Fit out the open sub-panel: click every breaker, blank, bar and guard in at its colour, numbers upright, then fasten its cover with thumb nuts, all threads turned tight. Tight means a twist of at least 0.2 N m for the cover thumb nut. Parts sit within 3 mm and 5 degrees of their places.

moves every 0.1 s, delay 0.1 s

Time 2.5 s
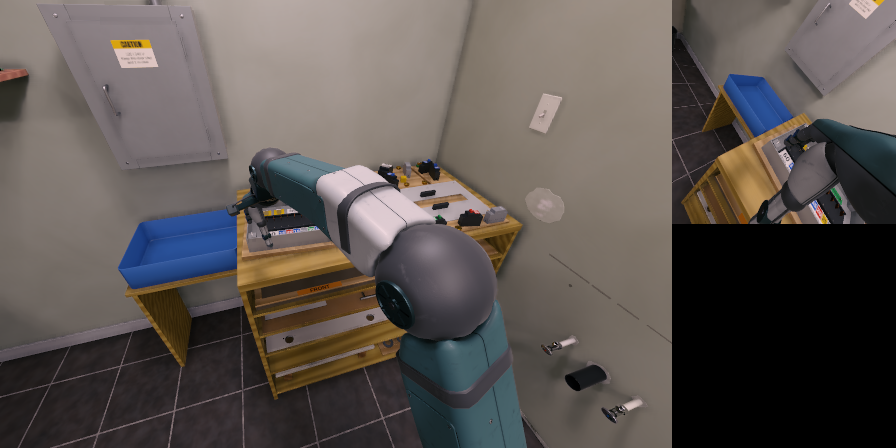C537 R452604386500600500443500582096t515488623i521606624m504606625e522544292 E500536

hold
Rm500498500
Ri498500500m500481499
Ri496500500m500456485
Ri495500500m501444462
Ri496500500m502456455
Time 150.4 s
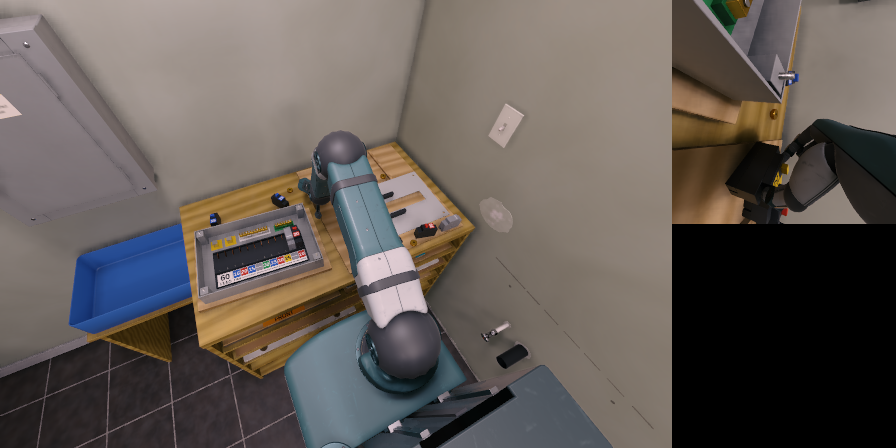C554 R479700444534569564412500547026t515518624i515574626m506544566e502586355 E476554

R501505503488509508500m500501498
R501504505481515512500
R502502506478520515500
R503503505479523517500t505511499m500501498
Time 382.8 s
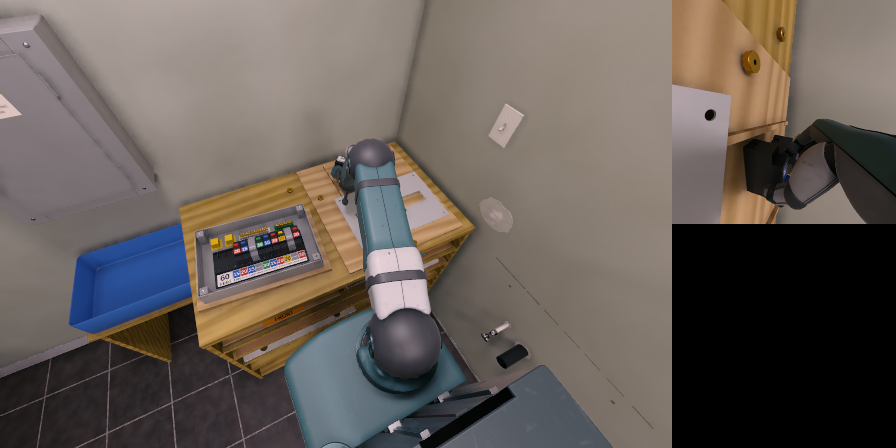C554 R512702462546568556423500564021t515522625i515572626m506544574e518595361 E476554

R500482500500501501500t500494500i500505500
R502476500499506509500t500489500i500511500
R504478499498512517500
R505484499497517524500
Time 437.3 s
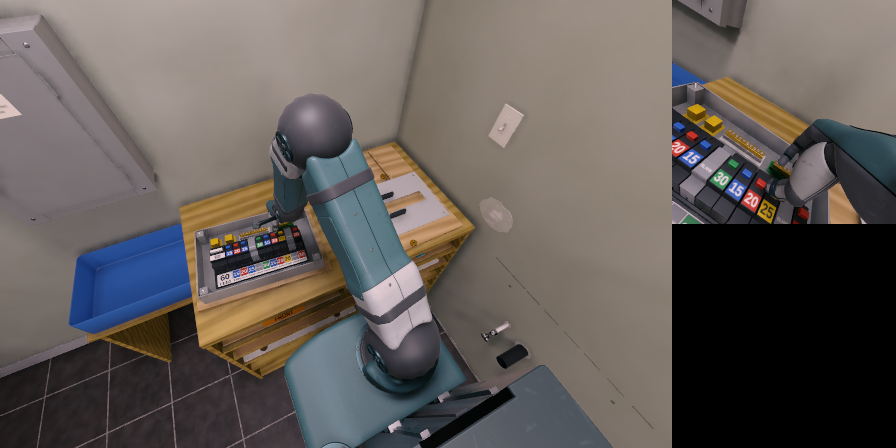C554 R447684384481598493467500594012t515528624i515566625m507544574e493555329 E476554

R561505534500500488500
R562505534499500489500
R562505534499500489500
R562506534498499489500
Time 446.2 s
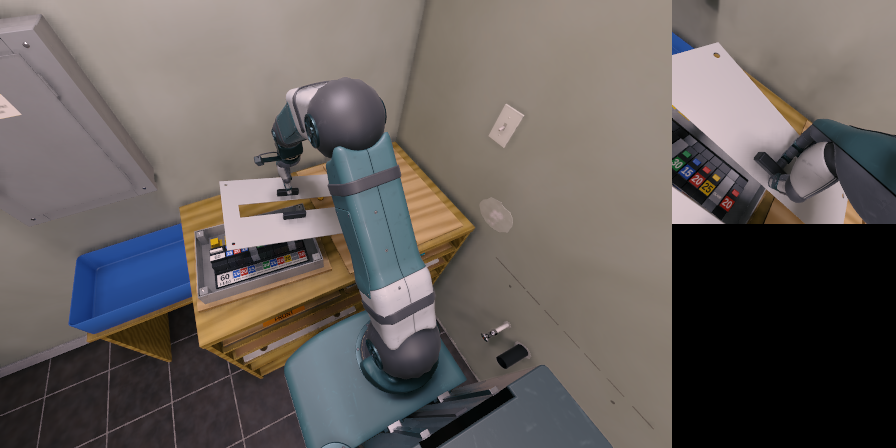C554 R459657399506594466469534589003t515534624i516558625m507545562e502549327 E476554

R453499480497502503500
R458499481497502502500
R464501483497502502500
R470503487498502502500
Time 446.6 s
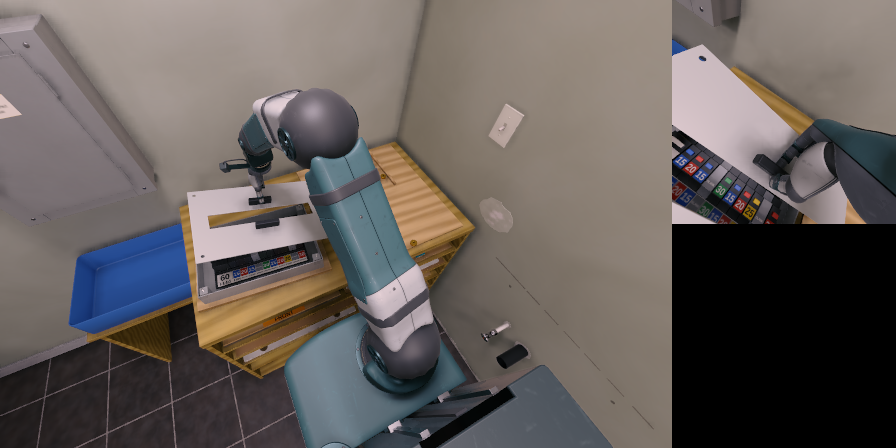C554 R439658391502593462470536588002t513534624i516558625m507545562e494552325 E476554

R478507490
R485511493499501501500
R492511496t508529487
R497509498499500500500
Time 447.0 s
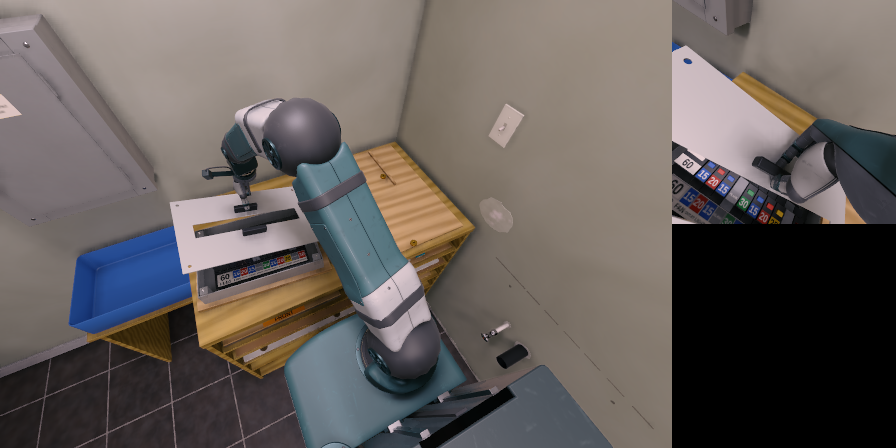C554 R430660387499592461471537588002t512535623i517558625m507545562e489554325 E476554

R500505499
hold
hold
hold
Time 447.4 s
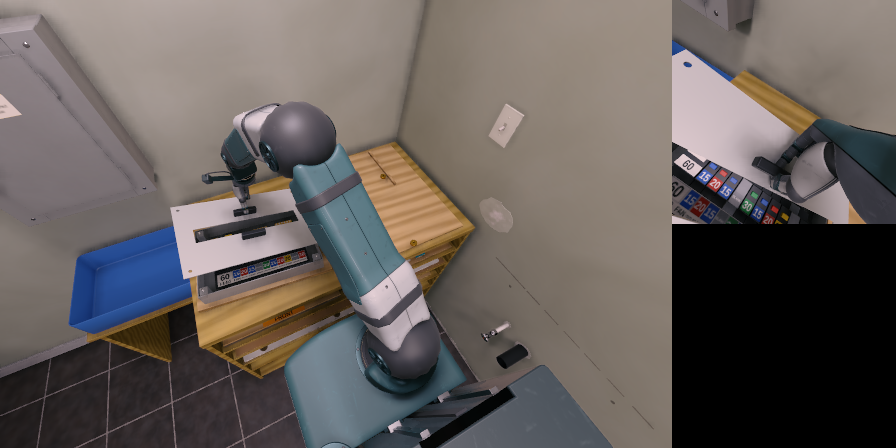C554 R428664386499592461472538588002t512534623i517558625m507545562e488556326 E476554

hold
Rt509530487
R499498500
hold
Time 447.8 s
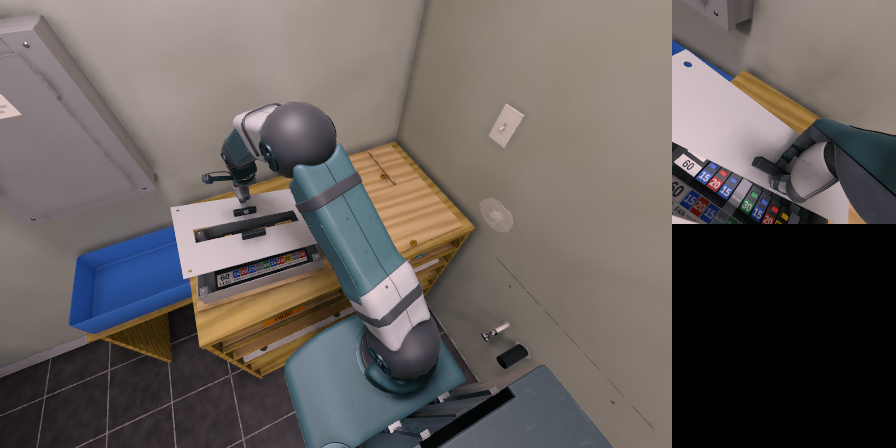C554 R428664386499592461472537588002t513534624i517558625m507545562e488556326 E476554

hold
R499499499
hold
hold
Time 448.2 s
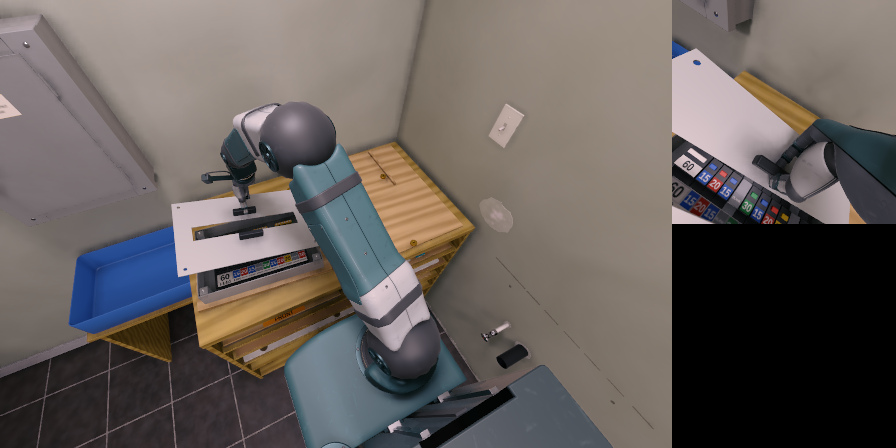C554 R428664386499592461472537588002t514534624i517558625m507545562e488556326 E476554

R501502500499501500500
R502506500499502500500
R503511500499503501500
R503514500499503501500
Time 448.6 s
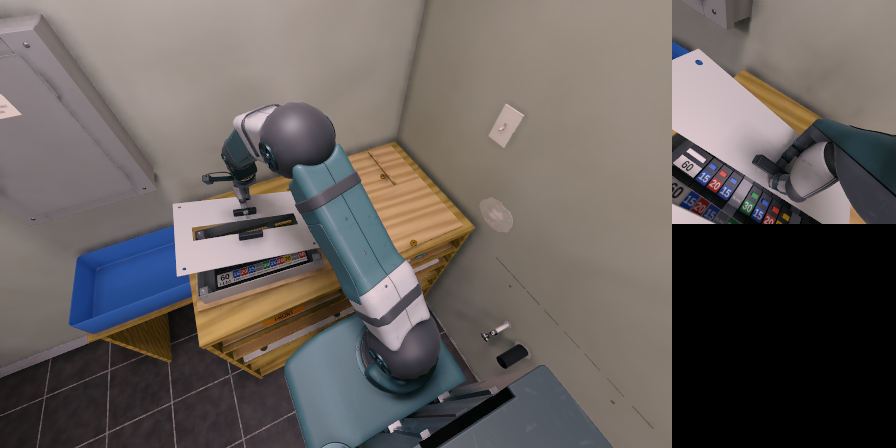C554 R428665386498592460473538588003t514534624i517558625m507545562e488556326 E476554

R503515500499504501500
R503514500499504501500
R503512500499503501500
R502509500t509531486i505473487
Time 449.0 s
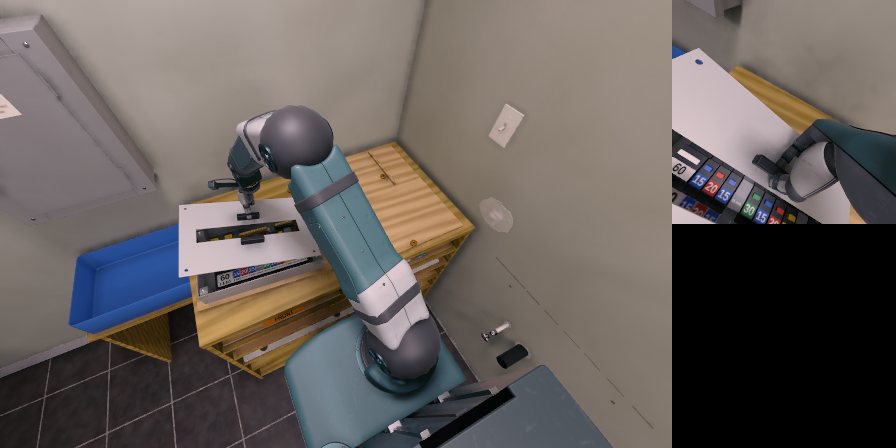C554 R429671386495592460477538590003t514534624i517558625m507545562e487558328 E476554

R501504500500501500500
hold
hold
hold
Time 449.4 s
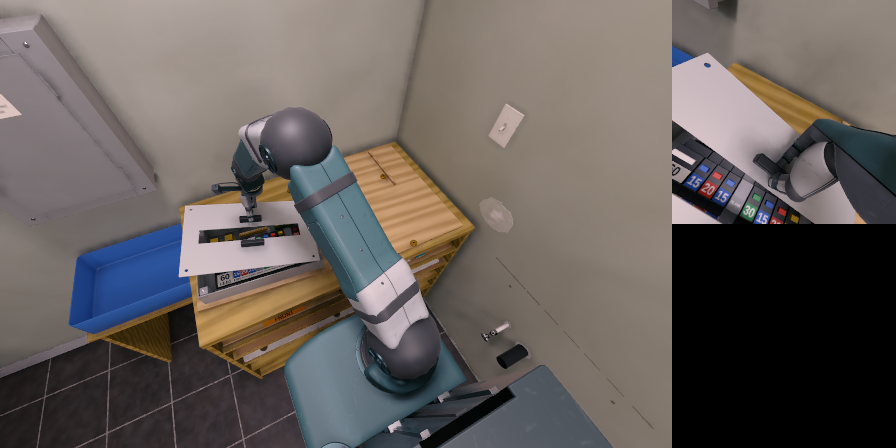C554 R430674387493592460478537590003t516534624i516558625m507545562e487559329 E476554

R499499499
R499500499500499500500t504530486
R498501499500498500500
R498501499499498499500
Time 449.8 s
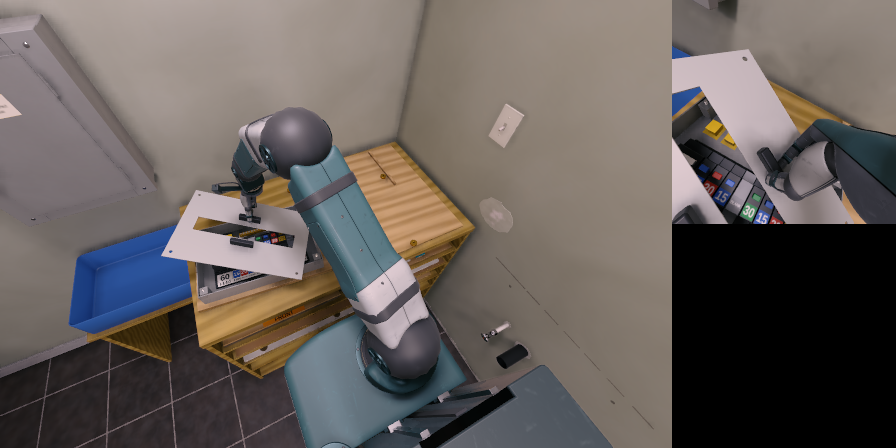C554 R430674387494592461478537590002t520534624i516558625m507545562e487559329 E476554

R498500499499498499500
R499501499500498500500t500530486
R499501498500498500500
R499501498500498500500
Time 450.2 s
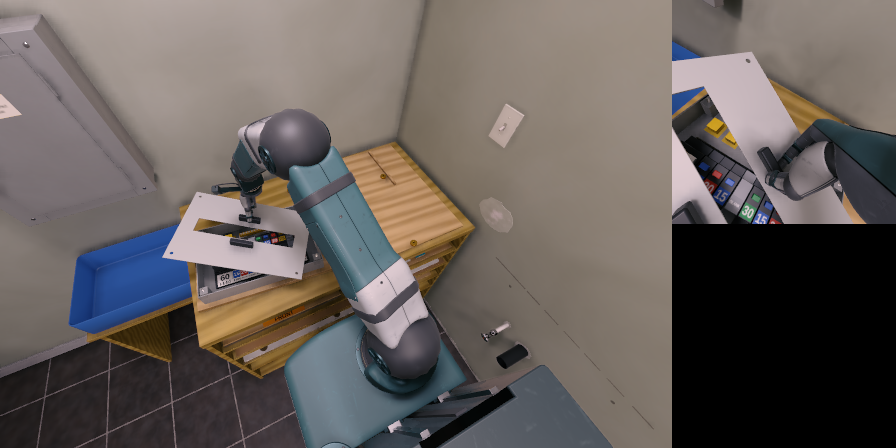C554 R430675387496592460476538589002t520534624i516558625m507545562e486560329 E476554

R498501499500498500500
R499501499500498500500t500530486
R499500499499498500500
R499500498499498499500
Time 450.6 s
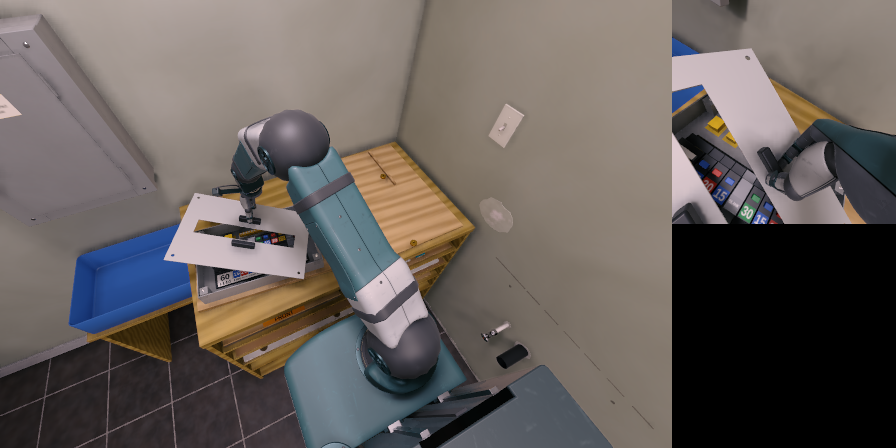C554 R430676387497592461473537589002t519534624i516559625m507545562e486561330 E476554

R498501499500498500500
R498501499500498500500t500529486i506472486
hold
hold
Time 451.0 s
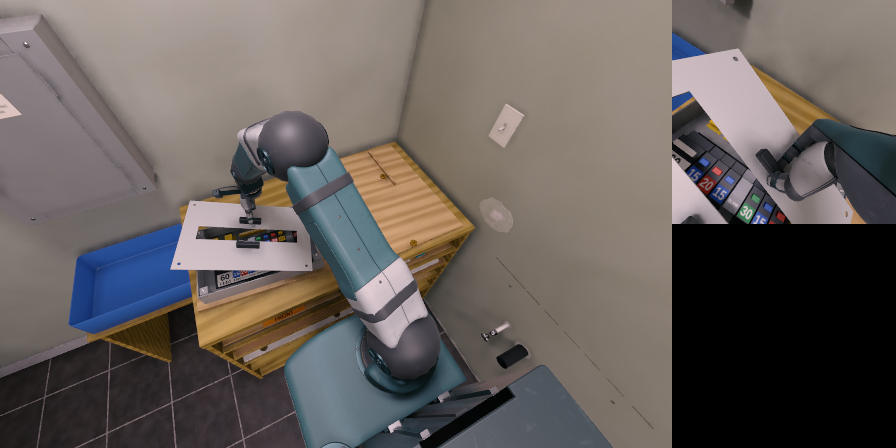C554 R430677387499592462471536589002t518535624i516559625m507545562e485561330 E476554

hold
hold
R499498499500499500500
R499498499500498500500
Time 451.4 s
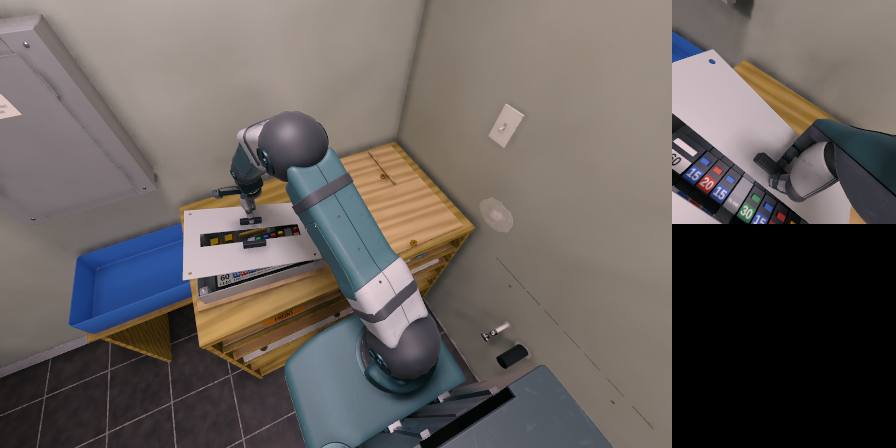C554 R430677386499592462471537588002t514535624i516559625m507545562e485561330 E476554

R500497499500498500500
R500497499500498500500
R500497500500498500500
R500498500500498499500
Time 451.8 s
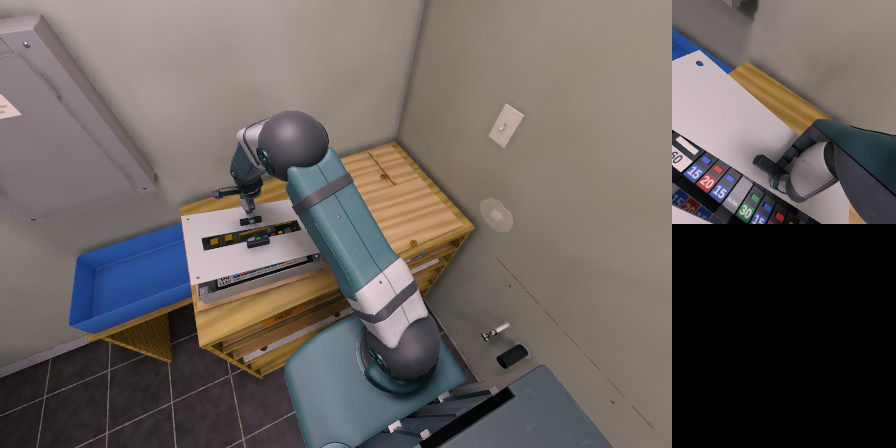C554 R430677386500593463468536588002t513535624i516559625m507545562e485561330 E476554

R500498499500498499500
R500498499500498500500
R499497499500498500500
R500497499500498500500
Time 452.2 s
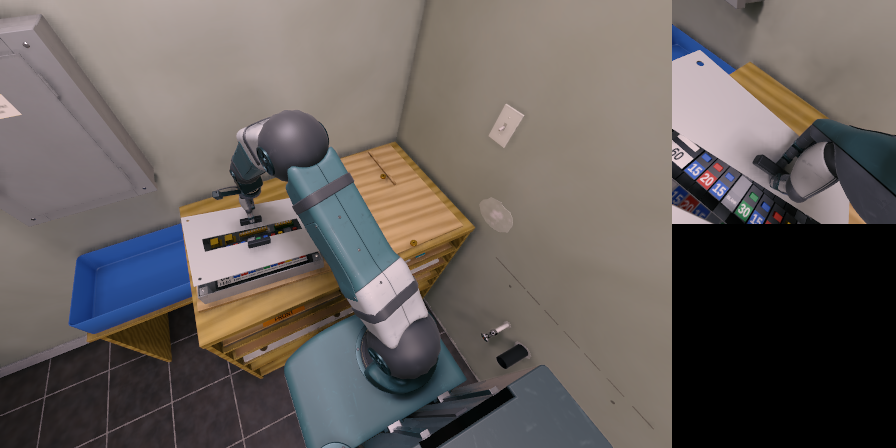C554 R430676386502593463466535587002t513535624i516559625m507545562e485561329 E476554

R500498500500498500500t507529487
R500498500500498500500
R500497500500498499500
R500497499500497499500
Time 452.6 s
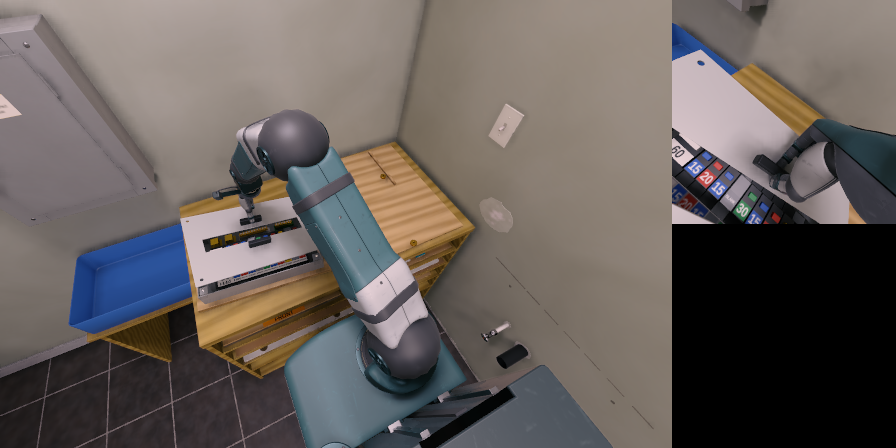C554 R430676386503593464464534587002t513535624i516559625m507545562e486560329 E476554

hold
R499498499500498500500
R499497499501498500500
R500497499500498500500
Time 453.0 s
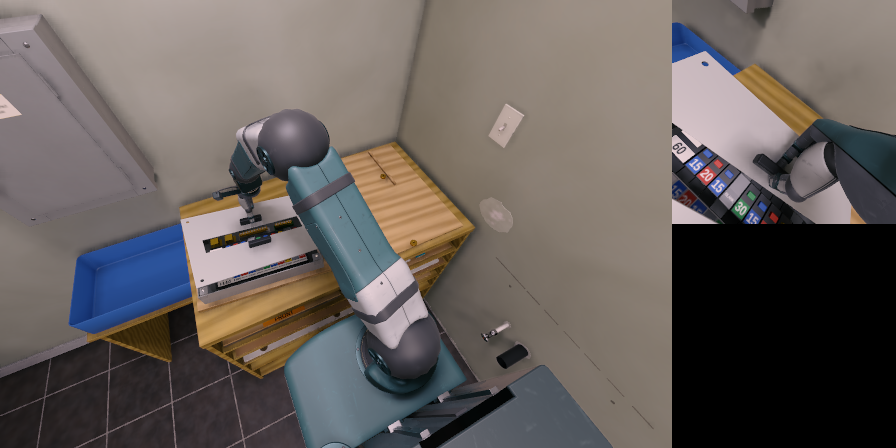C554 R430675386505594465461534586002t514535624i516559625m507545562e486560329 E476554

hold
hold
hold
hold
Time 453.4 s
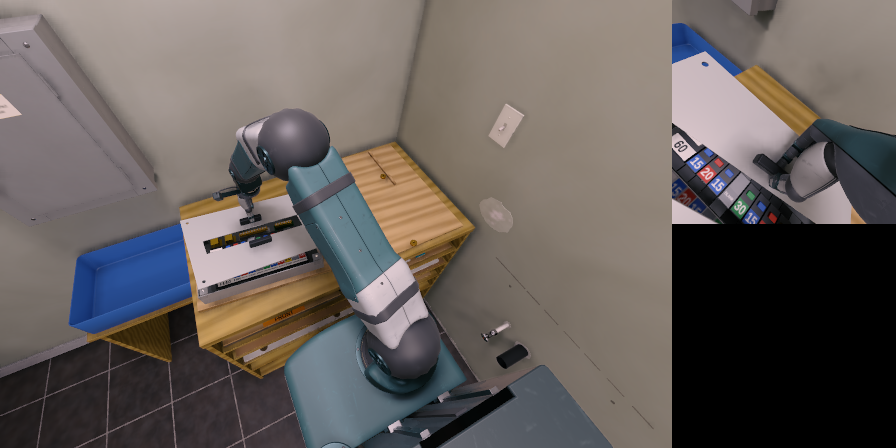C554 R430675386505594466459533585002t514535624i516559625m507545562e486560329 E476554

R500499500499501500500
R500499500499502501500
R500499500499503501500
hold
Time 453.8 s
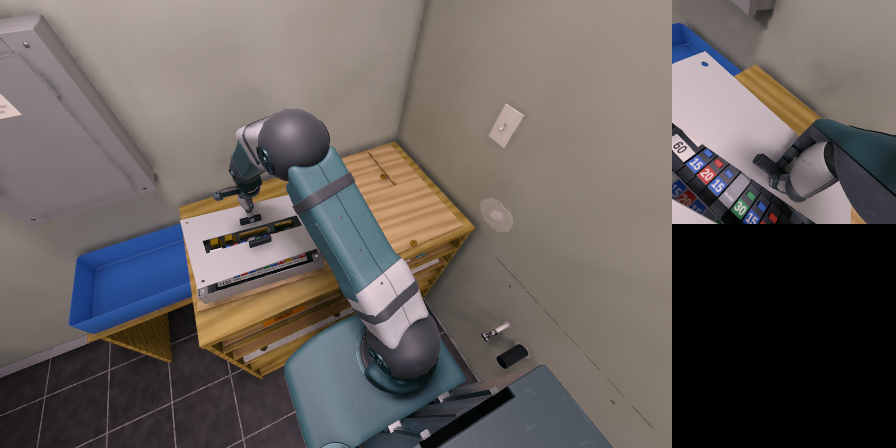C554 R430675386504594466460533586002t514535624i516559625m507545562e486560329 E476554

R500499500499502501500
R499499500499502501500
R499499499499502501500
R500499499499502501500
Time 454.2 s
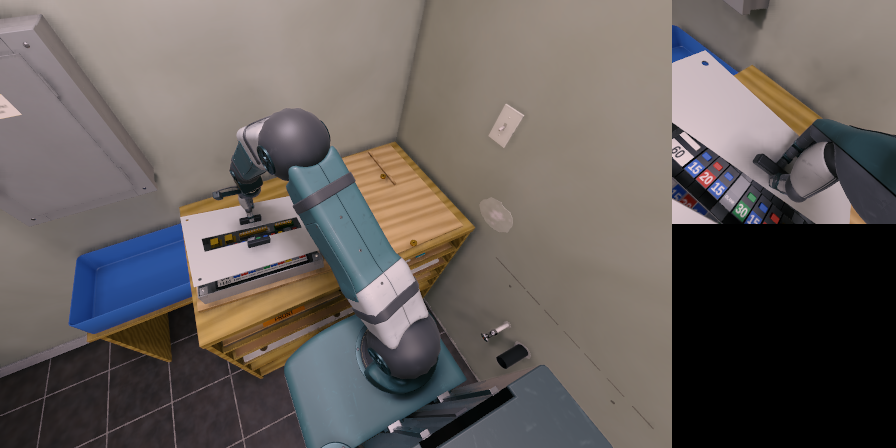C554 R430675386502594466463533587002t514535624i516559625m507545562e486560329 E476554

R500499500499502501500
R500499500499502500500
R500500500499502500500
R500499499499502501500
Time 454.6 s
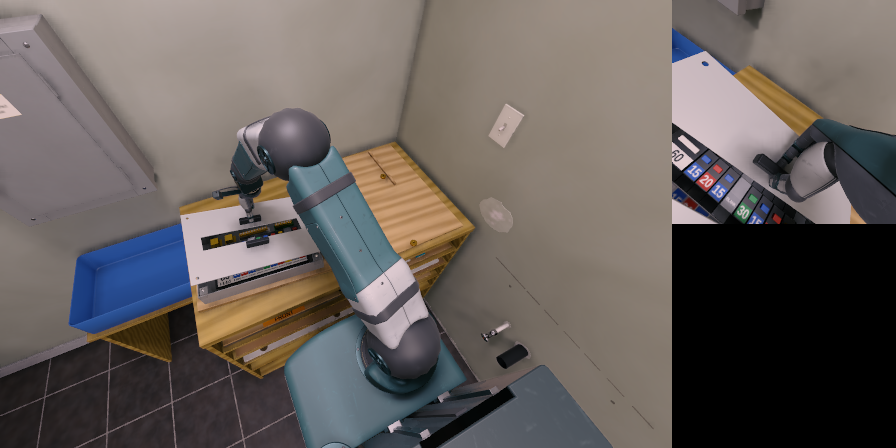C554 R430675386500594465465533588002t514535624i516559625m507545562e486560329 E476554

R500499499499502501500
R500499500499502501500
R500500500499502501500
R499499500499502501500t507529486
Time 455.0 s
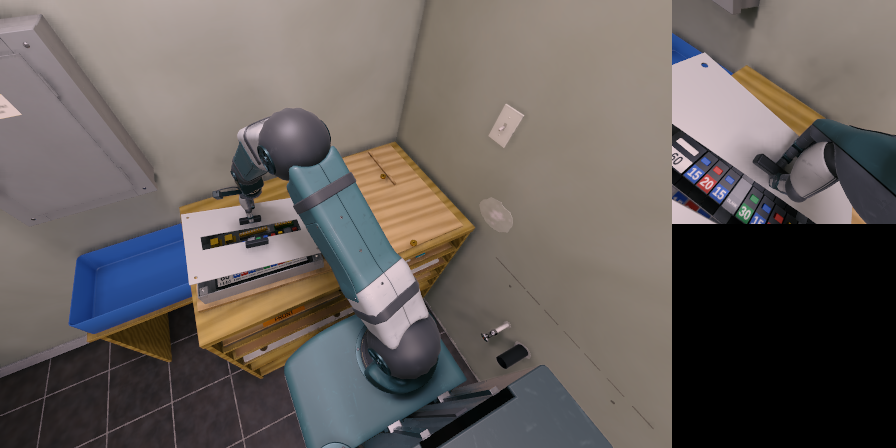C554 R430675386498594465467533589002t514535624i516559625m507545562e486560329 E476554

R499499499499502500500
R500499499499502500500
R500499499499502501500
R500499500499502501500
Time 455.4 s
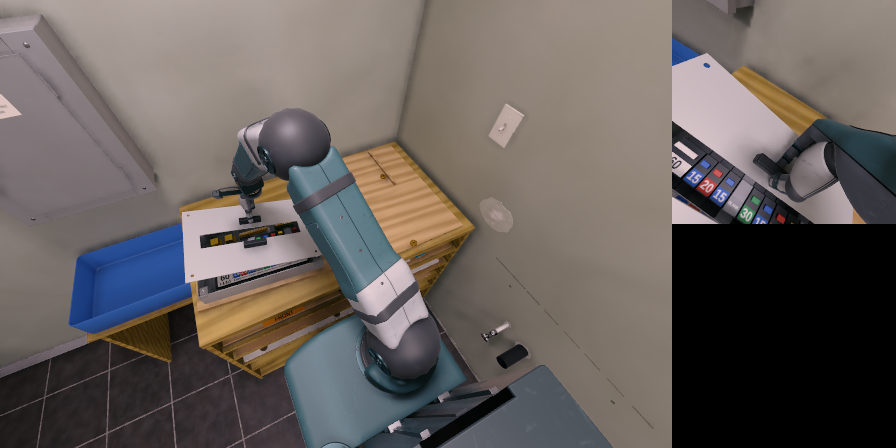C554 R429676386496593464470533590002t515535624i516559625m507545562e486560329 E476554

R499499500499502501500
R499503499
R500506499
R500509499
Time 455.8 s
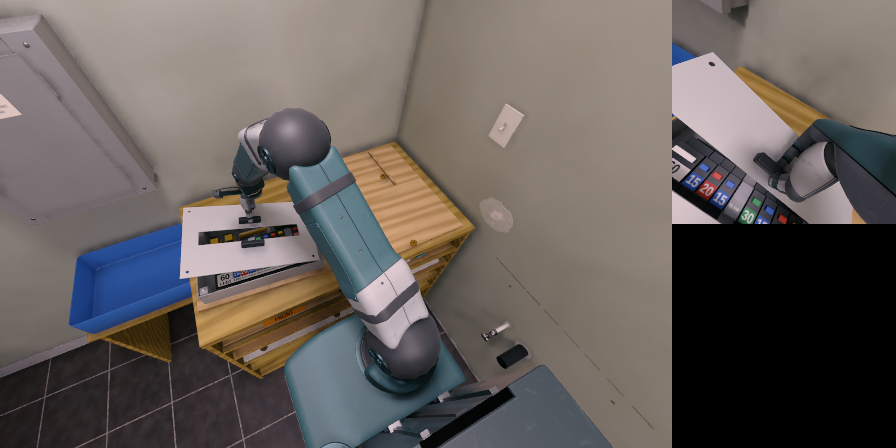C554 R429676387494593464472533590002t515535624i516559625m507545562e486560329 E476554

R500510500
R499510499
R498510499
R498510499500498500500
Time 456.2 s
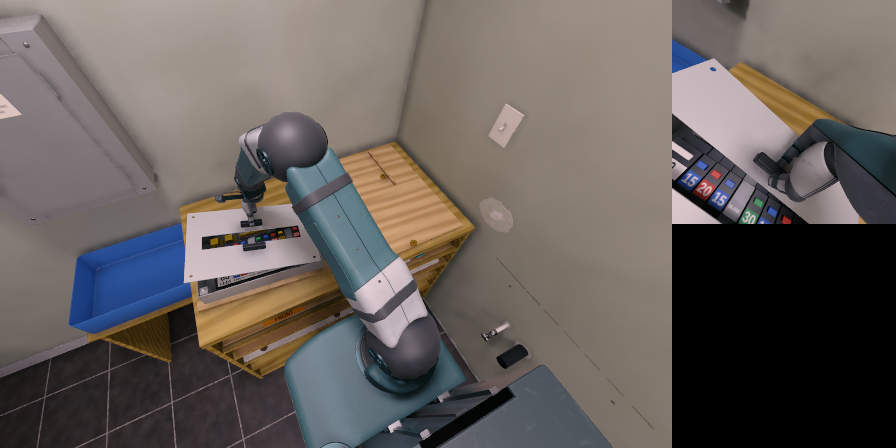C554 R429681386494593464472533590002t516535624i516559625m507545562e485562330 E476554

R497511499500497499500
R497510498499497499500
R497510497499497499500
R496509498500498500500
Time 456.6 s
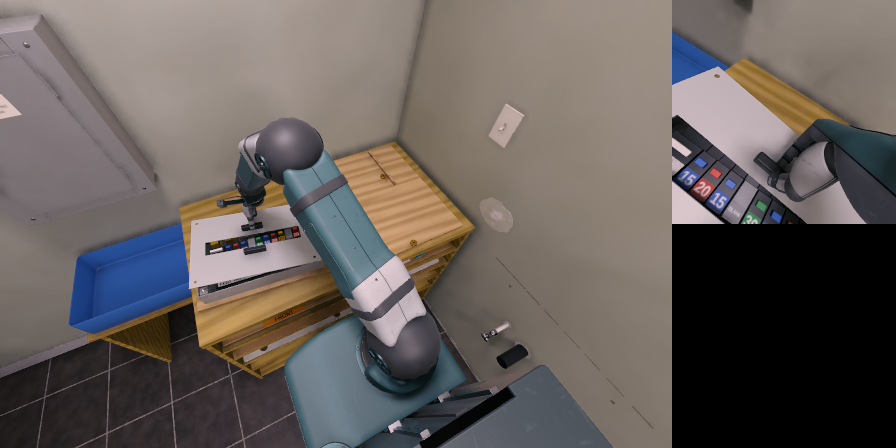C554 R429686386497593464470533589002t517535624i516559625m507545562e483565332 E476554

R496507498500498500500
R497504498t503529487
hold
hold
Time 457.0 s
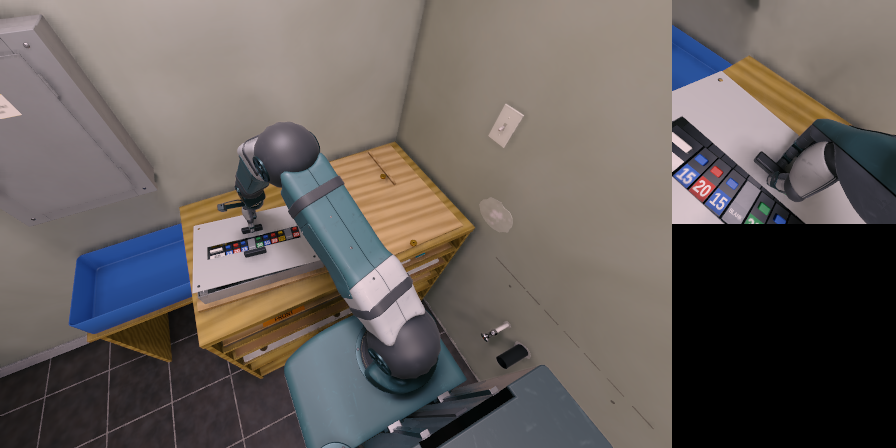C554 R428689386498594465467533589002t518534624i516558625m507545562e482567333 E476554

R499500498
R499500498500500500500t501523491i504479491
R499500498t500508498i501492498
Rt500499500i500501500
Rt500497500i500503500
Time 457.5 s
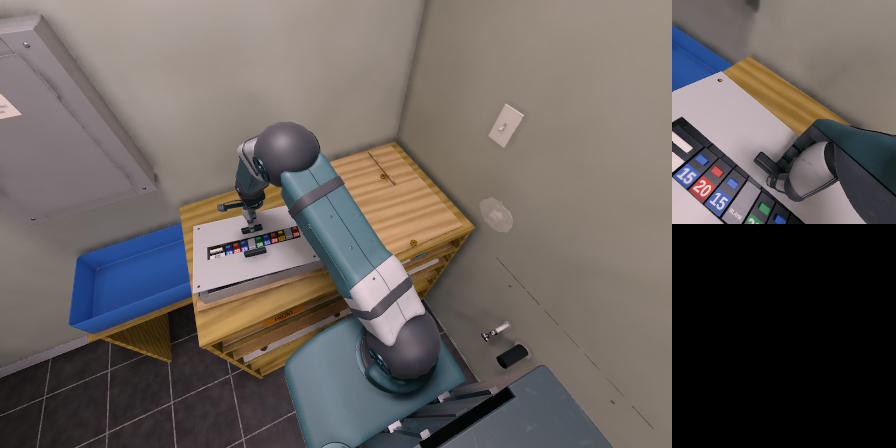C554 R428688386498594465467532589003t517533624i516559625m507545562e482567333 E476554

Rt500496500i500505500
Rt499494500i499507500m500499505
Ri499506500m500499504
Rt498497500i499503500m500499508
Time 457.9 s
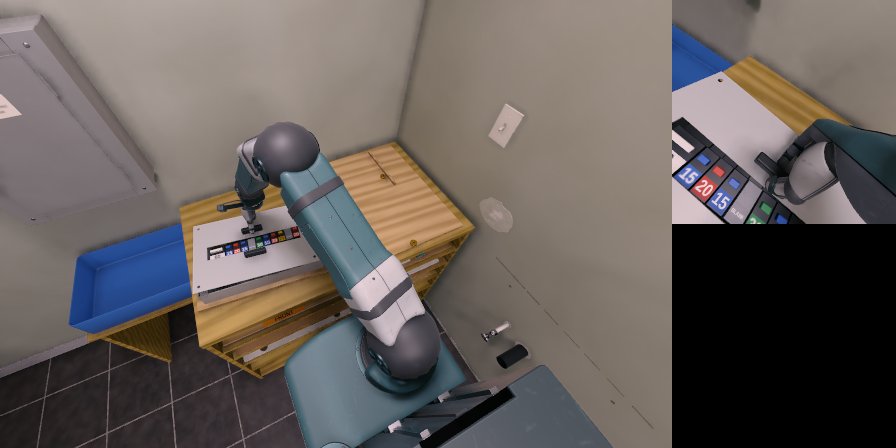C554 R428689386498594465467533589011t517528624i515565625m507544565e482567333 E476554

Rt499500500m499500505
hold
Rm500500502
Rt499500500m500500502
Rm500500502
R500499500m500500502
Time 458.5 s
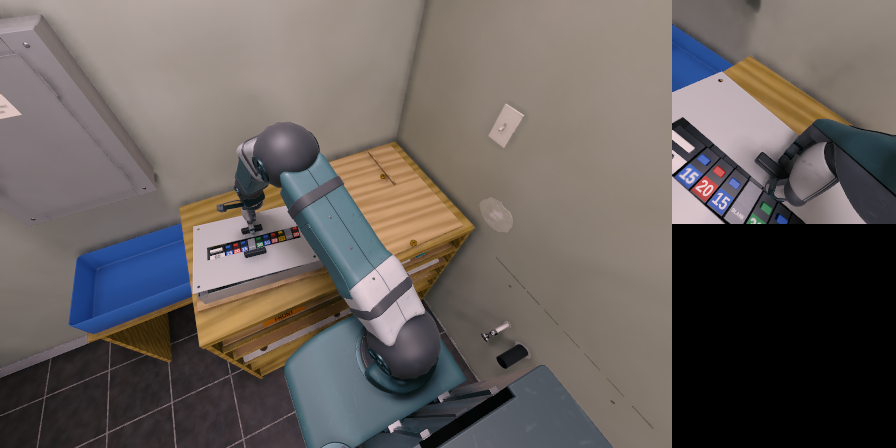C554 R428689386498594465467533589013t515527624i515567625m506543571e482567333 E476554

R500493500m500500502
R501487499501500501500m500500502
R504481492505502505500
R507478484509504510500
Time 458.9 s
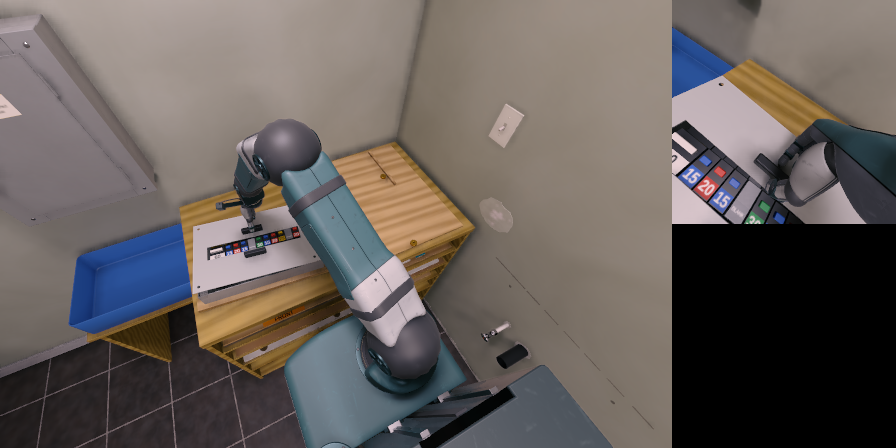C554 R428685385497594466467531589013t515527624i515567625m506543573e482565332 E476554

R510481476513505516500
R511487474515505518500
R509493479512504515500
R506496486507503510500
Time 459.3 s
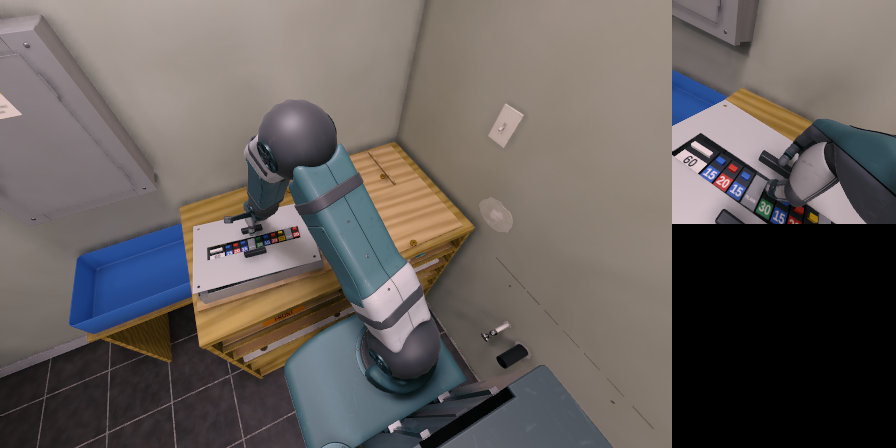C554 R431678377474595485469506595013t515527624i515567625m506543574e488554324 E476554

R502499493503501505500
hold
R499500500500500500500
R500500500
hold
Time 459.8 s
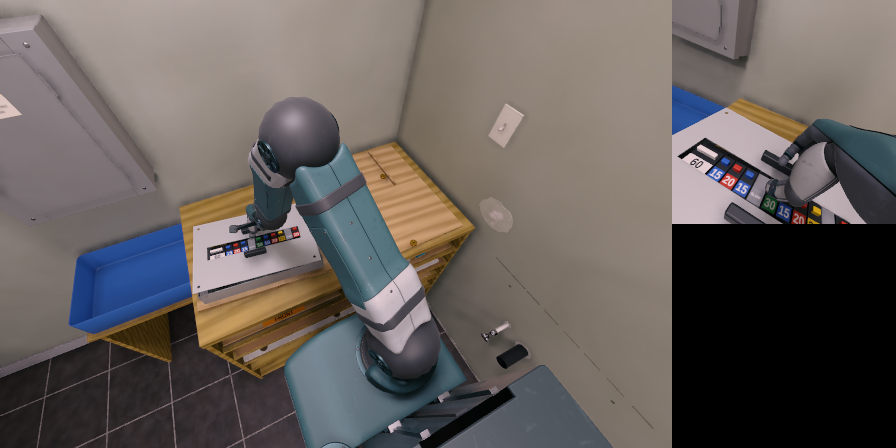C554 R432677374467594490470500596013t515527624i515567625m506543574e489552322 E476554

R500500500t500493502i500510501m499501505
Rt499472501i499530498m498511522
Rt500451492i504551489m497546540
Rt500448483i505550483m496578531
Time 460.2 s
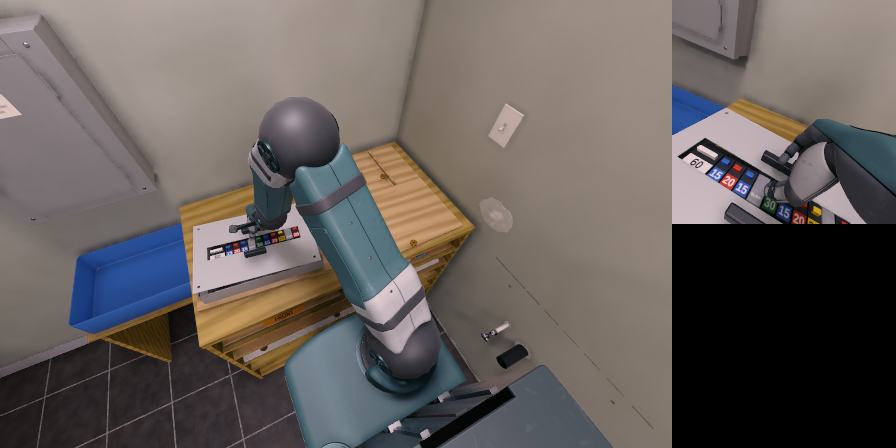C554 R432677374467594490471500596026t515519626i515577626m506544580e489552322 E476554

Rt498461482i506532486m498576512
Rt498480486i504517489m502549495
Rt501492493m502520493
hold
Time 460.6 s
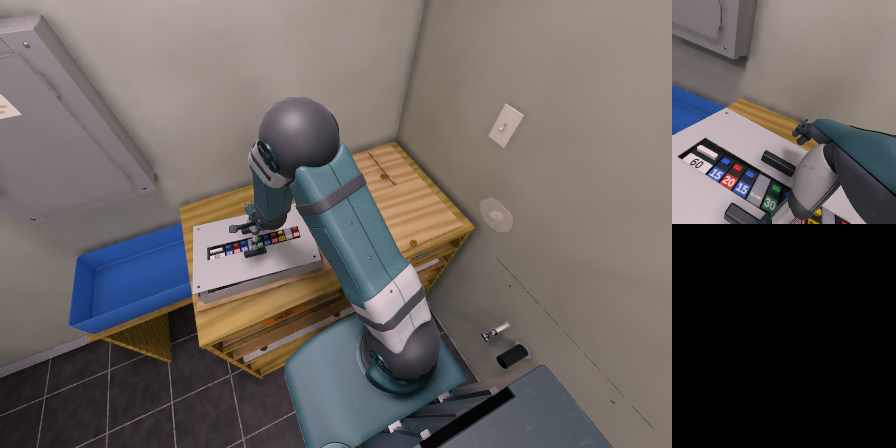C554 R432677374467594490471500596096t513467610i520626610m503624611e489552322 E476554

R500501500t502502503i500495505m500495505
R500507499t500512509i500489510m500488510
R501514499t500512509i500489510m500487510
R501518499499500499500t500509507i500498501m500499500
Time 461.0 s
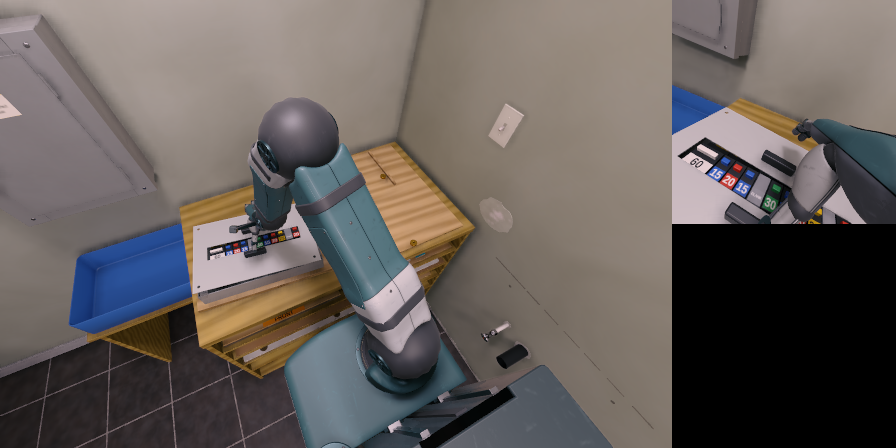C554 R432678374467594490470500596096t515467610i521625612m504625613e488553322 E476554

R500519499t500508504i500494502m500497500
R500517499t500499500i500496502m500498502
R500514500t500497497m500496503
R501508500t500498499m500497503
